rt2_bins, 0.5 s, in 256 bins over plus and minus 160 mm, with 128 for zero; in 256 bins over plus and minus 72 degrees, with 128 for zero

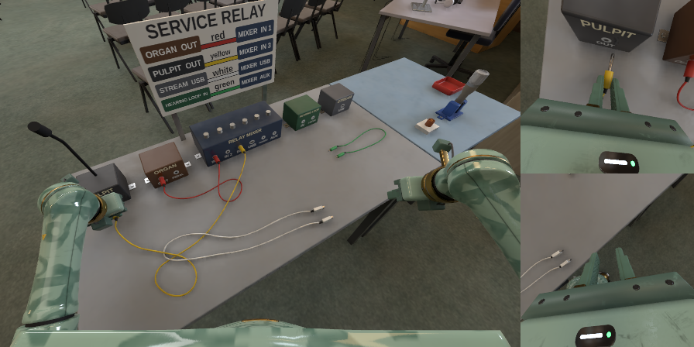R 418 -356 145, 42 -1 -91, 1 -100 2, 31. L 410 419 51, 36 21 -91, 49 -87 -1, 14. Base. Head 0 52. Camera 118 0 618, 61 0 -79, 0 -100 0

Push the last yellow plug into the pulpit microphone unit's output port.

0 128 128 128 128 128 128 184 128 135 128 128 128 128 255 128 128 128 128 128
